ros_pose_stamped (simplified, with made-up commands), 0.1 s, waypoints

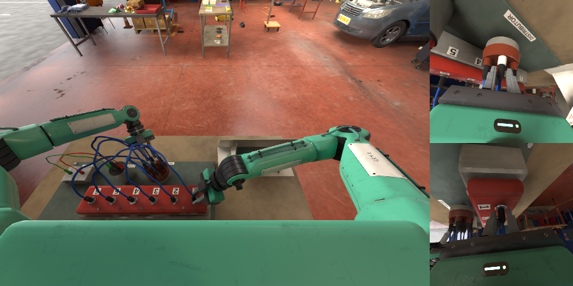R 292 72 154, -17 62 -76, -96 -27 0, 22. L 486 305 130, -55 -33 -76, 51 -86 1, 22. Base. Head 0 53. Camera 130 1 710, 60 0 -80, 0 -100 0
right_pose: {position: {x: 0.2919, y: 0.0717, z: 0.1541}, orientation: {x: -0.748, y: 0.568, z: 0.273, w: 0.208}}
right_gripper: {position: 0.0223}
left_pose: {position: {x: 0.4861, y: 0.3049, z: 0.1297}, orientation: {x: 0.906, y: 0.248, z: -0.331, w: 0.094}}
left_gripper: {position: 0.0224}
base: {forward: 0.0000, left: 0.0000, turn_left: 0.000}
head: {pan: 0.000, tilt: 0.919}

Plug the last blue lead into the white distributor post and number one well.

right_pose: {position: {x: 0.2969, y: 0.0514, z: 0.1870}, orientation: {x: -0.753, y: 0.564, z: 0.271, w: 0.204}}
left_pose: {position: {x: 0.5067, y: 0.3194, z: 0.1631}, orientation: {x: 0.906, y: 0.250, z: -0.329, w: 0.091}}
base: {forward: -0.0003, left: 0.0000, turn_left: 0.000}
head: {pan: -0.005, tilt: 0.917}
